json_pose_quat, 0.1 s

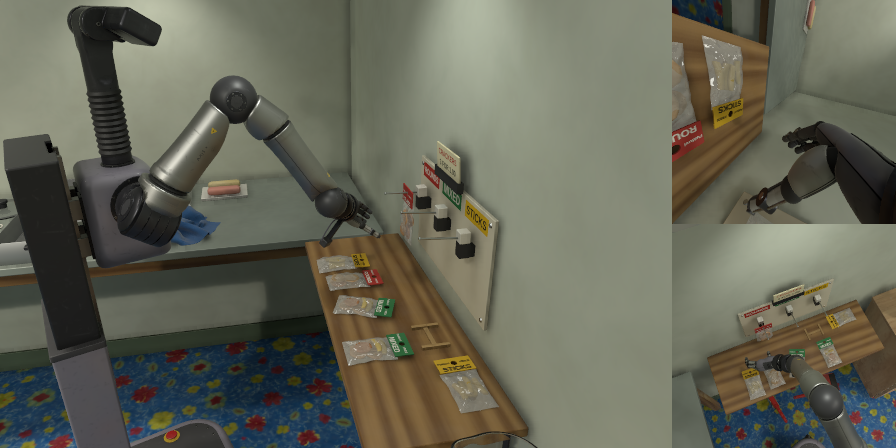R 576 -176 132, 74 -16 -65, 24 97 3, 79, tips 13 -6 104, 17 85 106, 3 86 105, -11 86 102. Base. Camera -91 -1182 688, 45 79 -41, 86 -50 -2
{"arm": {"position": [0.576, -0.176, 0.132], "rotation": [0.415, 0.116, 0.902, -0.036], "gripper": 0.079, "thumb": [0.013, -0.006, 0.104], "index": [0.017, 0.085, 0.106], "middle": [0.003, 0.086, 0.105], "ring": [-0.011, 0.086, 0.102]}, "base": [0.000, 0.000, 0.000]}

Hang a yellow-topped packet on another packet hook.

{"arm": {"position": [0.573, -0.155, 0.108], "rotation": [0.306, 0.138, 0.942, -0.022], "gripper": 0.080, "thumb": [0.013, -0.007, 0.105], "index": [0.017, 0.085, 0.105]}}
